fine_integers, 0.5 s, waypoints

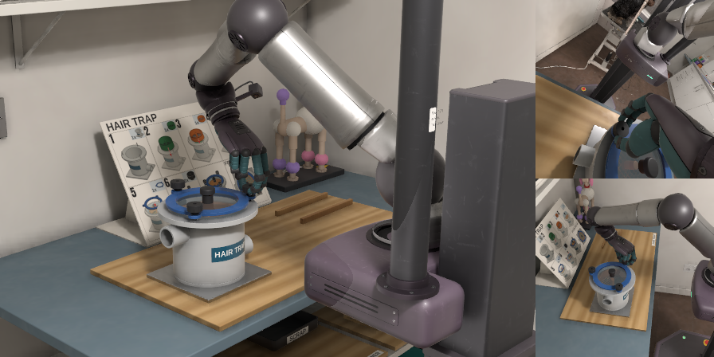R 457 7 196, 0 0 -100, -100 5 0, 22, tips 14 28 124, 23 65 125, 6 64 125, -10 43 56, -22 41 51. Base. Camera -713 1014 685, 71 -64 -29, -67 -74 0
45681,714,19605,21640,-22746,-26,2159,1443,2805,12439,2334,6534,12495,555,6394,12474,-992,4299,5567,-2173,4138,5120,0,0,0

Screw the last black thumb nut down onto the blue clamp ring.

45580,538,19585,29636,-10399,-15,3625,1476,2035,12382,2339,7127,12508,551,7220,12485,-992,4099,5967,-2173,3988,5470,-4,9,1
